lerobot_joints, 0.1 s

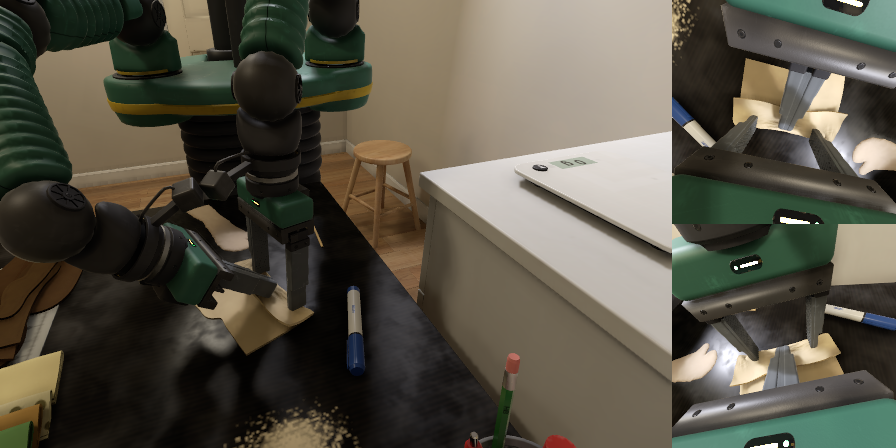R joints 22 85 47 57 -6 69 -114, 544 -31 20, -30 68 -67, 92 40 0, 0. L joints -22 55 0 83 3 40 -46, 536 -11 17, 2 -5 -100, -91 -41 0, 85. Torso joints 588. Base. Camera 970 -34 362, -83 21 -51, 25 97 -1
{"right_j1.pos": 22.4, "right_j2.pos": 84.8, "right_j3.pos": 47.3, "right_j4.pos": 57.4, "right_j5.pos": -6.4, "right_j6.pos": 69.4, "right_j7.pos": -113.9, "right_grip.pos": 0, "left_j1.pos": -22.5, "left_j2.pos": 54.9, "left_j3.pos": 0.0, "left_j4.pos": 83.3, "left_j5.pos": 3.5, "left_j6.pos": 39.5, "left_j7.pos": -46.0, "left_grip.pos": 78, "t1.pos": 587.7, "forward.pos": 0.0, "left.pos": 0.0, "turn_left.pos": 0.0}

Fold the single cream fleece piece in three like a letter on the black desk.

{"right_j1.pos": 22.1, "right_j2.pos": 85.0, "right_j3.pos": 47.2, "right_j4.pos": 57.0, "right_j5.pos": -6.6, "right_j6.pos": 69.3, "right_j7.pos": -113.8, "right_grip.pos": 0, "left_j1.pos": -22.5, "left_j2.pos": 55.5, "left_j3.pos": 0.0, "left_j4.pos": 83.0, "left_j5.pos": 3.4, "left_j6.pos": 39.4, "left_j7.pos": -46.0, "left_grip.pos": 100, "t1.pos": 587.4, "forward.pos": 0.0, "left.pos": 0.1, "turn_left.pos": 0.0}
